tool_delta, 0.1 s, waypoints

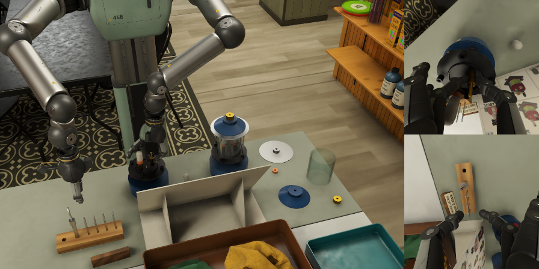R -397 936 877, -1 100 0, -23 -1 97, 29, tips 0 -24 145, 23 102 129, 0 22 147, -23 98 133. L -204 1014 1115, -13 98 -15, 94 7 -34, 10, tips 0 15 145, 23 -83 143, 0 -13 147, -23 -83 143. Base. Camera 1146, -1 63 78, 100 2 0

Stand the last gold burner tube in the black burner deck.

R500500500500500499501t500499500i500500500m500501500r500504496 L500500499498500500502t500501500i500500500m500499500r500500500 B500500500
